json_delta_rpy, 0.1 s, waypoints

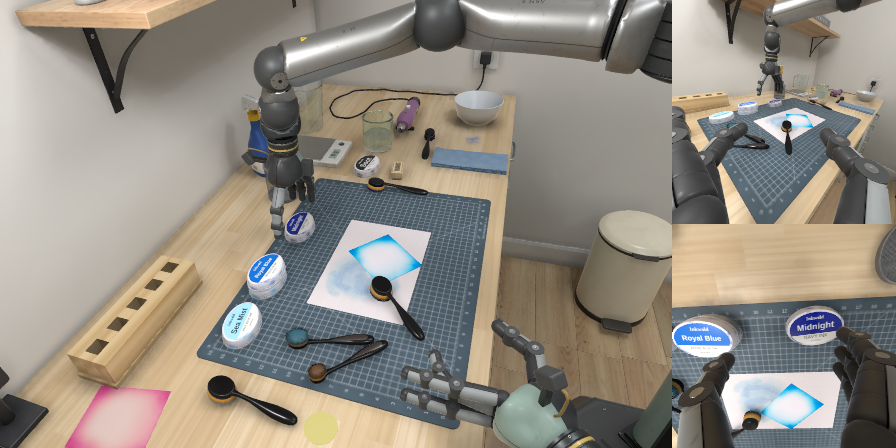R 540 -643 835, 3 -2 -100, -69 -73 -1, 117, tips 0 -68 145, 23 66 147, 0 66 147, -23 67 146. L 469 -150 902, 0 -100 0, -100 0 0, 84, tips 0 51 145, 23 -103 129, 0 -50 147, -23 -102 129. Camera 758 122 1393, -31 -73 -61, -90 43 -7

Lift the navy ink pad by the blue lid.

{"right": {"position": {"x": -40.3, "y": -38.2, "z": -0.4}, "rotation": {"roll": 1.3, "pitch": 1.0, "yaw": 2.5}, "grip": 0.93, "thumb": {"thumb_x": 0.0, "thumb_y": 0.1, "thumb_z": 0.1}, "index": {"index_x": 0.0, "index_y": 1.0, "index_z": 0.1}, "middle": {"middle_x": 0.0, "middle_y": 0.1, "middle_z": -0.1}, "ring": {"ring_x": 0.0, "ring_y": 0.2, "ring_z": 0.5}}, "left": {"position": {"x": 0.5, "y": 0.6, "z": -0.1}, "rotation": {"roll": -0.2, "pitch": 0.0, "yaw": 0.4}, "grip": 0.67, "thumb": {"thumb_x": 0.0, "thumb_y": 0.1, "thumb_z": -0.1}, "index": {"index_x": 0.0, "index_y": 0.6, "index_z": 0.3}, "middle": {"middle_x": 0.0, "middle_y": -0.4, "middle_z": 0.0}, "ring": {"ring_x": 0.0, "ring_y": 0.1, "ring_z": 0.1}}}
